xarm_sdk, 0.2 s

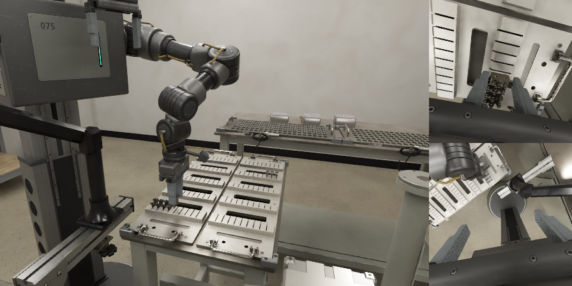R 317 19 501, 0 0 -100, 0 -100 0, 110. L 428 100 69, 0 0 -100, 36 -93 0, 39. Base. Camera 964 -421 479, -57 76 -31, 79 61 2
right.set_servo_cartesian([317.0, 19.4, 501.0, 180.0, 0.0, 0.0])
right.set_gripper_position(850)
left.set_servo_cartesian([427.7, 99.8, 68.6, -179.9, 0.0, 21.0])
left.set_gripper_position(300)
base.move(0.0, 0.0, 0.0)

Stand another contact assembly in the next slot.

right.set_servo_cartesian([316.8, 19.5, 501.1, 180.0, 0.0, 0.0])
left.set_servo_cartesian([427.8, 100.1, 65.6, -179.8, 0.0, 20.9])
left.set_gripper_position(223)
